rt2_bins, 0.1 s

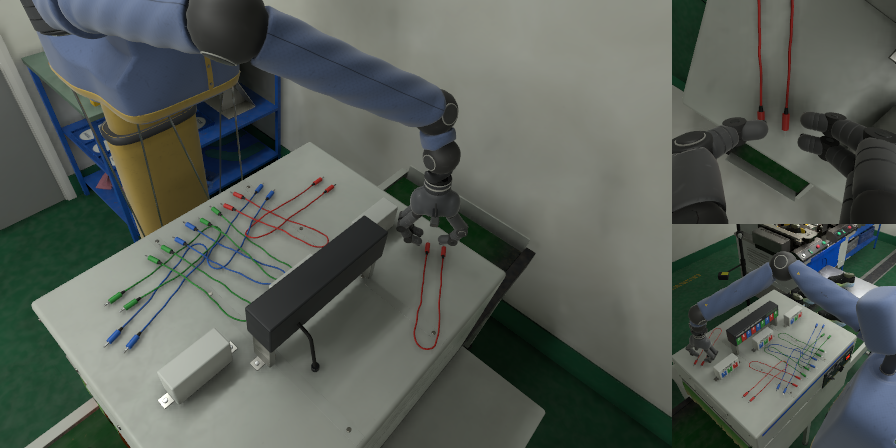R 917 142 47, 14 7 -99, -87 -47 -15, 36, tips 0 -30 159, 15 28 160, -15 28 160. Base. Camera 1171 -601 887, -40 54 -74, 74 67 9

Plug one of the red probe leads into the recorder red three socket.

0 128 129 127 128 128 128 204 128 132 128 128 125 128 128 125 128 128 128 128
